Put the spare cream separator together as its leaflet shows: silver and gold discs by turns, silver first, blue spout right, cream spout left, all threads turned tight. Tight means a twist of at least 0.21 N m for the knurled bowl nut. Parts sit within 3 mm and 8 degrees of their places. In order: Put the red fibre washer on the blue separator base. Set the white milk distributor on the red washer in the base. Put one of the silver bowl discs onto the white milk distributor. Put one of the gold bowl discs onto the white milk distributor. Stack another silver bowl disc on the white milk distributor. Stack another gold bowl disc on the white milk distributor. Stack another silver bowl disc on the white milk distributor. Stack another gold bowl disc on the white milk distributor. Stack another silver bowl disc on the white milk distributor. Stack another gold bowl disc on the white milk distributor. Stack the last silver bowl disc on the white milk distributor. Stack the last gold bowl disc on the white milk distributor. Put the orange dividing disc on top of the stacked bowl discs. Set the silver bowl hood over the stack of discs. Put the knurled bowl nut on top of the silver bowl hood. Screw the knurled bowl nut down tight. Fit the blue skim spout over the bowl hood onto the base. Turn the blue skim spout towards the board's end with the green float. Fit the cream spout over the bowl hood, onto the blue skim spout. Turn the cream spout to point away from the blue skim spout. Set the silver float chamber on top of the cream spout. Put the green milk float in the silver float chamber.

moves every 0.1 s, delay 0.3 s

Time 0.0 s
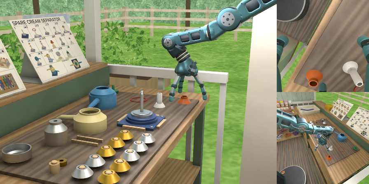C515 R552604622500600500406500535148t500416653i573542653m427542653e590521601

hold
R496501497499496502500t500506500i495497500m505497500
R489503493499489506500t500512500i490494500m510494500
R484505489498483509500i490494500m510494500
R481505485498478510500t500509500i491495500m509495500
R481504483498475511500t500506500i491495500m509495500
R483503481498475510500t500505500i491495500m509495500
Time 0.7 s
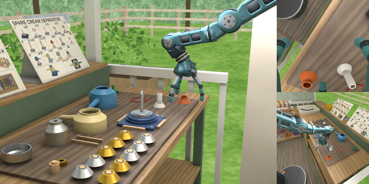C515 R549605620494600498403495525135t500424653i566538653m434538653e591523599

R485502481498475510500t500505500i491495500m509495500
R487501481499474509500t500507500i497498500m503498500
R490500481500474508500t500508500i497498500m503498500
R492499480500473507500t500503500i499500500m501500500
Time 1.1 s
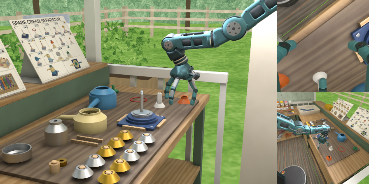C515 R541606612481598490402480489113t500433653i555532653m445532653e594529593

R495499480500473506500t500508501i483490499m517490499
R497498481501474505500t500499500i499499500m501499500
R500497482502473505500t500503500i500500499m500500499
R502496483503473505500t500500499i506504500m494504500
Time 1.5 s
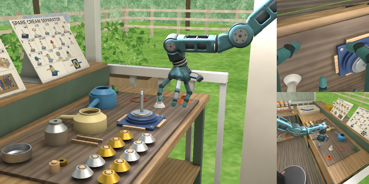C515 R537606605477595481415471457103t500440653i552530653m448530653e598535587

R504496483504473503500
R506495485504473502500
R507495486505473502500
R509495487506474502500
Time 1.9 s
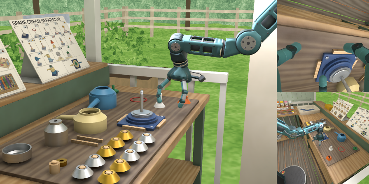C515 R538604596479594474445467423097t500442653i549528652m451528652e603541582

R511494489507474501500
R512493491507474500500
R512491493508474500500
R513491494509474499500
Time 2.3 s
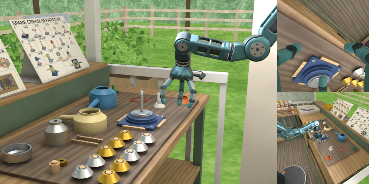C515 R541603590486596475476472407098t500443653i549529653m451529653e609546577

R514490497511475499500
R515489498511476498500
R513489500510479498500
R510490501509483498500
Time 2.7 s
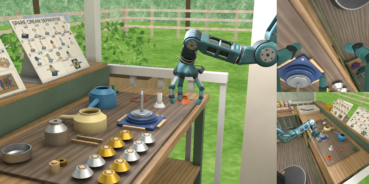C515 R547598587495599485519486403098t500443652i549529653m451529653e617550573

R507494501506490499500
R503497500502496500500
R501500500500499500500
hold
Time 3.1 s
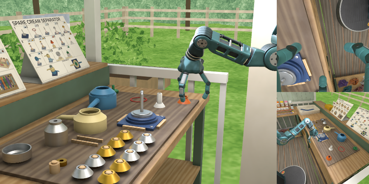C515 R552594588500600499546499411098t500443652i549529653m451529653e624553570

hold
B503500495
B512500484
B524499468
B534499452
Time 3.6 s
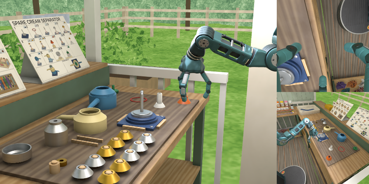C515 R553594588500600500547500412098t500443652i549529653m451529653e625554570

R495503504 B542498441
R497502504 B548497433
B551497429
B551497431
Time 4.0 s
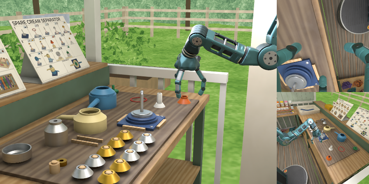C515 R548593601499600500540501408098t500443652i549529653m451529653e618554577

B548497435
B542498442
B533498454
B523499469
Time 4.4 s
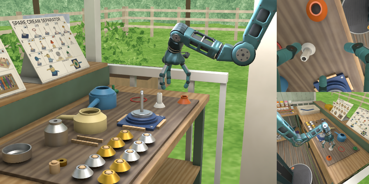C515 R539594636500600500520500402098t500443652i549529653m451529653e603554598

R502498497 B511499486
R501498496
R501498496
hold
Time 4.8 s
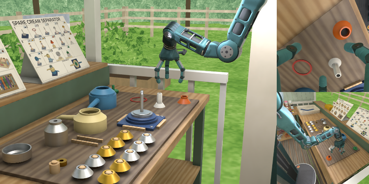C515 R537594662500600499505499400098t500443652i549529653m451529653e595554614

hold
hold
hold
hold
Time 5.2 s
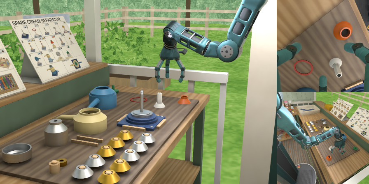C515 R538593661500600500505500400098t500443652i549529653m451529653e595554615

hold
hold
R486504501500498500500 B500500500
R470510503500496500500
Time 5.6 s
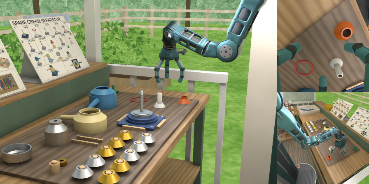C515 R537594662500600500505500400098t500443652i549529653m451529653e595554615

R457514504500494500500
R451515504500494500500
R450515504500494500500
R451515503500495501500
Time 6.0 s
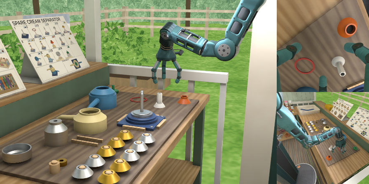C515 R531596662500600500508500400098t500443652i549529653m451529653e590552616

R459512503500496501500
R470509502500497501500
R484505501
hold
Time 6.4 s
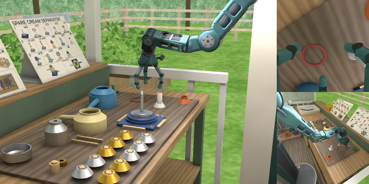C515 R510602663501600500516500401098t500443652i549529653m451529653e574542621

R500499500
hold
R500502500
R499511500501499500500
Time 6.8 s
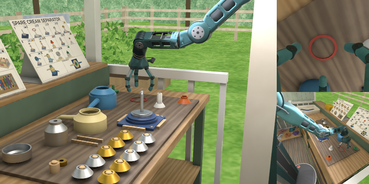C515 R502605664500600500519499402098t500443652i549529653m451529653e566535623

R499521500
R499523499
R500520499
R500515500
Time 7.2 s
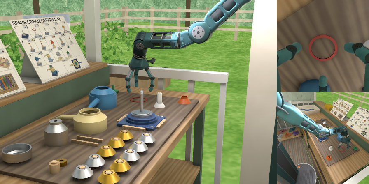C515 R502607664500600500520500402098t500443652i549529653m451529653e565535623

R500512500
hold
R500502500
hold
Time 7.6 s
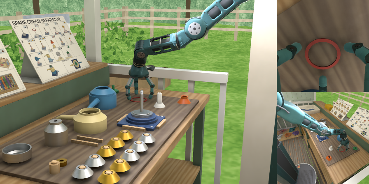C515 R502616663500600500520500402098t500443652i549529653m451529653e562531624

hold
Rt500503500i498499500m502499500
Rt500509500i493496500m507496500
Rt500512500i490494500m510494500
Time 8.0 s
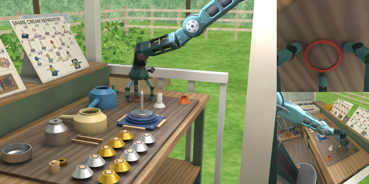C515 R502617663500600500520501402098t500443652i549529653m451529653e560529625

Rt500512500i490494500m510494500
Rt500511500i490494500m510494500
Rt500502499i497498499m503498499
Rt500506499i492495498m508495498
Rt500509498i487493497m512493497
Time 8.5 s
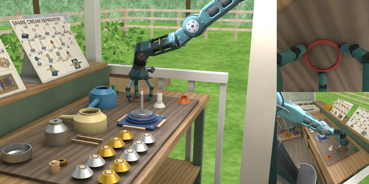C515 R502617663500600500520501402078t500454653i541524653m459524653e560529625

Rm512493498
hold
R500501500t500509498
Rt500508499i491495498m509495498
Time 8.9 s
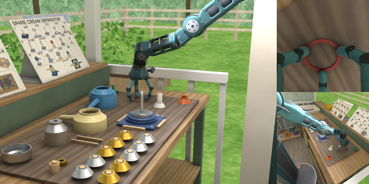C515 R502617663500600500520501402065t500459652i535520652m465520652e560529625

Rt500495502i507504503m493504502
Ri509505503
hold
Ri508505502
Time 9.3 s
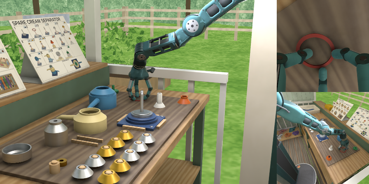C515 R502617663500600500520500402043t500468650i525514650m475514650e560529625

hold
Ri501501500
hold
R500499500t500494500i505503500m495503500
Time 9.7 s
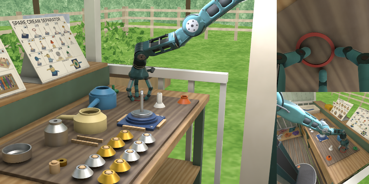C515 R502617663500600500520500402059t500462653i533519653m467519652e560529625

R500497500t500488500i510506500m490506500
R500494500t500484500i514508500m486508500
R500493500t500486500i512507500m487507500
R500494502500498500500
R500496504500494500500
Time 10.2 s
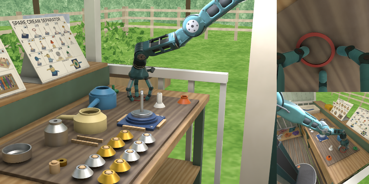C515 R502617663500600501520501402069t500457653i538522653m463521652e560530624

R500498506500492500500
R500499507500492500500
R500500507500492500500
R500500506500491500500
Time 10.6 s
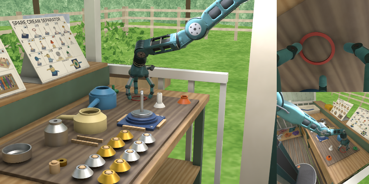C515 R502614664500600501524501403096t500443653i549528653m451528653e563532624

R500501506500491500500
R500502506500492500500
R500503505500494500500
R500505501
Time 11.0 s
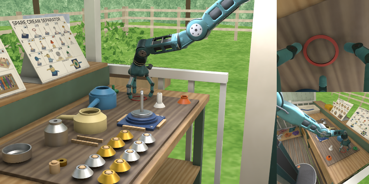C515 R502614667500600501536501407097t500443653i549528653m451528652e565533625

R500506500
R500506500
R500504500
hold
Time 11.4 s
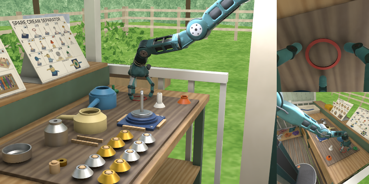C515 R502616669500600500544500410097t500443653i549528653m451528652e565533627

R500501500
hold
hold
R500501500499500500500
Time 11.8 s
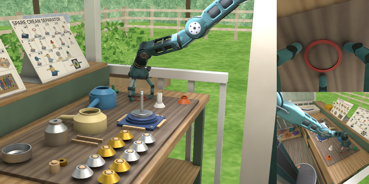C515 R502617669500600500544500410097t500443653i549528653m451528652e563531628

hold
R500502500499500500500
Ri500500499
hold
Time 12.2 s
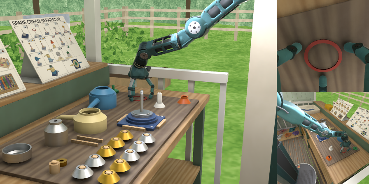C515 R501617669500600500544500410097t500443653i550529653m451528652e563531628

hold
Rt500503500i497498500m503498500
Rt500509500i492495501m508496500
Rt500512500i489494501m511494500
